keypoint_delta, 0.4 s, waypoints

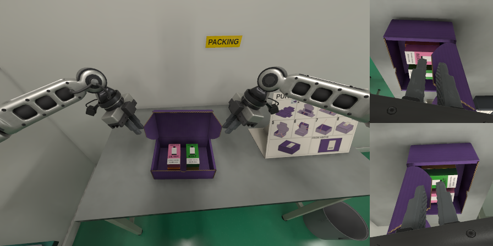R 158 363 337, -37 93 0, 19 7 -98, 15. L -170 363 333, 37 93 1, 16 -7 98, 15. Base. Head 0 45. Camera 563, 0 71 71, 100 0 0

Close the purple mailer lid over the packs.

R495488536469489554541515444 L504487536528491555459516445 B500500500
